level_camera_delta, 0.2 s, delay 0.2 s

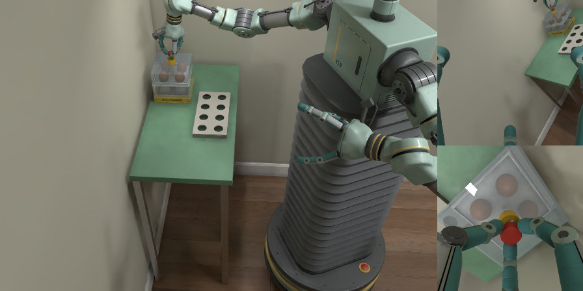R -208 1008 1540, -16 99 4, -27 -8 96, 20, tips 0 -17 146, 16 9 147, -16 10 146. L 217 734 785, -76 21 61, 64 17 75, 142, tips 0 82 147, 71 -41 147, -71 -41 147. Base. Camera 1217, -1 71 70, 100 1 0

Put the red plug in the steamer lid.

R500504505500500500485t500507497i490494496m509496496 L500500500500500500500 B500500500
